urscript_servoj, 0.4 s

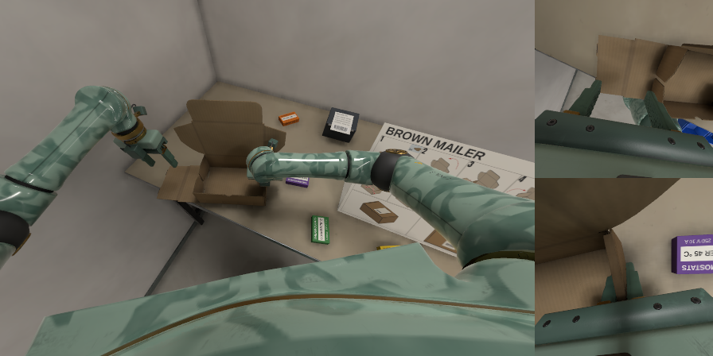R joints 58 20 -85 96 61 -103 123, 475 -68 801, 39 -9 -91, -23 -97 0, 9. L joints 58 39 -50 87 106 -122 61, 520 258 902, -2 -9 -100, -28 -95 9, 70. Torso joints 338. Base. Camera 132 -12 1359, 51 -9 -85, -17 -98 0
servoj([1.0143, 0.3490, -1.4761, 1.6809, 1.0727, -1.8057, 2.1515]) # right
rq_move(234) # right
servoj([1.0177, 0.6774, -0.8723, 1.5223, 1.8571, -2.1238, 1.0692]) # left
rq_move(94) # left
set_torso([0.338])
set_base([0.000, 0.000, 0.0000])

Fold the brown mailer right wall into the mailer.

servoj([1.0105, 0.3475, -1.4804, 1.6706, 1.0641, -1.7957, 2.1459]) # right
rq_move(240) # right
servoj([0.8973, 0.6371, -0.8330, 1.3500, 1.6401, -1.9220, 0.8729]) # left
rq_move(87) # left
set_base([0.000, 0.000, -0.0003])
